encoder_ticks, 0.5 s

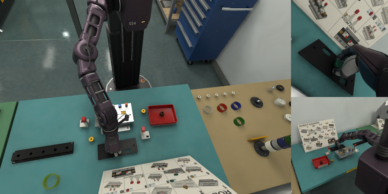R joints 78 33 -111 46 79 -29 36, 672 -292 25, 0 0 -100, 99 -14 0, 19, tips 13 23 104, 20 55 105, 5 54 105, -9 34 52, -18 33 47. Torso joints 692. Base. Camera 831 -291 749, -45 28 -85, 37 92 10
2936,2425,780,2566,2952,1713,2460,19,13,23,104,20,55,105,5,54,105,-9,34,52,-18,33,47,692,0,0,2048

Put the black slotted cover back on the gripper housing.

3098,2549,720,2854,2837,1610,2641,5,14,37,100,19,48,103,5,47,102,-9,34,49,-18,33,44,691,0,0,2048
